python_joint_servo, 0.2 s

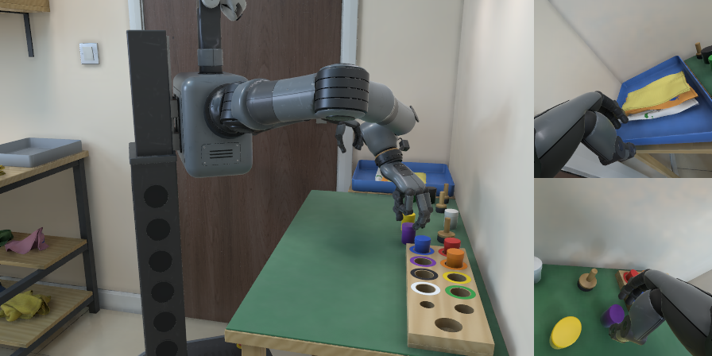R joints 75 88 -82 119 -117 95 -55, 457 -332 822, 1 0 -100, 24 -97 1, 46, tips 17 16 124, 26 78 124, 6 78 125, -13 40 66. L joints 17 58 -20 128 32 -74 46, 571 244 876, 17 -1 -99, -99 4 -17, 37, tips 17 -20 124, 26 -73 125, 6 -73 125, -15 -73 121. Torso joints 529. Base. Camera -157 -1297 1220, 26 93 -26, 96 -27 -1
right.servo_j([1.306, 1.543, -1.435, 2.080, -2.039, 1.656, -0.958])
right.gripper.move(0.046)
right.move_thumb(0.017, 0.016, 0.124)
right.move_index(0.026, 0.078, 0.124)
right.move_middle(0.006, 0.078, 0.125)
right.move_ring(-0.013, 0.040, 0.066)
left.servo_j([0.298, 1.014, -0.345, 2.236, 0.555, -1.298, 0.810])
left.gripper.move(0.037)
left.move_thumb(0.017, -0.020, 0.124)
left.move_index(0.026, -0.073, 0.125)
left.move_middle(0.006, -0.073, 0.125)
left.move_ring(-0.015, -0.073, 0.121)
torso.move(0.529)
base.move(0.000, 0.000, 0.000)

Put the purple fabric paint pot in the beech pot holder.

right.servo_j([1.291, 1.531, -1.443, 2.075, -2.054, 1.643, -0.945])
right.move_middle(0.006, 0.078, 0.124)
right.move_ring(-0.013, 0.041, 0.066)
left.move_middle(0.006, -0.074, 0.125)
